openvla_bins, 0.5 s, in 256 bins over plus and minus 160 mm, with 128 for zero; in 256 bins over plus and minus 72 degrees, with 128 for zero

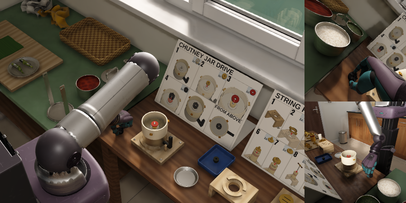R -135 117 1720, 1 71 71, 53 -60 60, 15, tips 15 26 124, 15 67 125, 7 44 70, -10 40 63, -21 39 56. Base. Camera 1313, 0 -71 -71

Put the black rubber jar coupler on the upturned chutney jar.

128 87 89 128 102 102 1 127 127 128 128 128 128 128 128 124 128 129 125 128 129 125 128 128 128
